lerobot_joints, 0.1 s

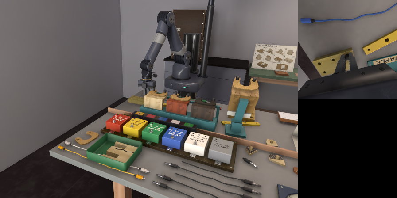R joints 14 44 98 1 38 -16, 463 -98 43, 0 1 -100, -4 100 1, 14. Torso joints 574. Base. Camera 1633 533 578, -82 -43 -38, -47 88 1
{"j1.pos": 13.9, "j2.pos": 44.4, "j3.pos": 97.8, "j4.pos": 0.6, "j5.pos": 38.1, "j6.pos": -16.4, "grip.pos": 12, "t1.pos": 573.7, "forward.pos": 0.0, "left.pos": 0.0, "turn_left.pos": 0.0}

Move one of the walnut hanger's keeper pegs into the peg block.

{"j1.pos": 13.9, "j2.pos": 44.5, "j3.pos": 97.7, "j4.pos": 0.6, "j5.pos": 38.2, "j6.pos": -15.8, "grip.pos": 21, "t1.pos": 573.5, "forward.pos": 0.0, "left.pos": 0.1, "turn_left.pos": 0.0}
